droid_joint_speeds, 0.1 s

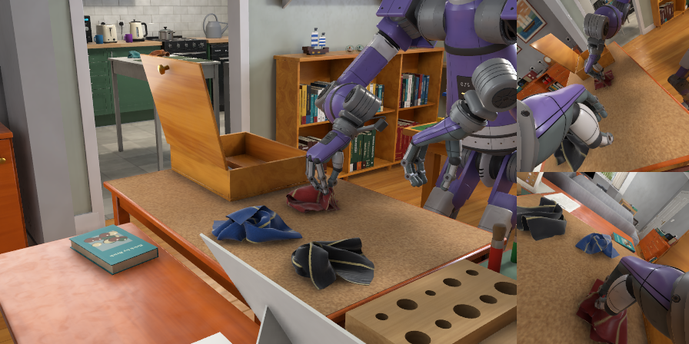R joints 58 24 -60 108 7 -91 69, 484 -50 832, 0 0 -100, 99 -17 0, 0, tips 15 34 124, 21 48 125, 3 46 124, -13 47 122. L joints 55 52 -27 100 89 -82 -53, 457 230 923, 0 0 -100, -18 98 0, 31, tips 15 -24 125, 21 -70 125, 4 -70 125, -13 -70 122. Torso joints 454. Base. Camera 1264 825 1239, -53 -79 -30, -83 56 -1

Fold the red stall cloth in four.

[-0.01, 0.00, 0.00, -0.01, -0.01, 0.01, 0.00, 1.00, 0.000, 0.000, 0.000, 0.000, 0.000, 0.000, 0.000, 0.000, 0.000, 0.000, 0.000, 0.000, 0.00, 0.00, 0.00, 0.00, 0.00, 0.00, 0.00, 0.67, 0.000, 0.000, 0.000, 0.000, 0.000, 0.000, 0.000, 0.000, 0.000, 0.000, 0.000, 0.000, 0.000, 0.000, 0.000, 0.00]
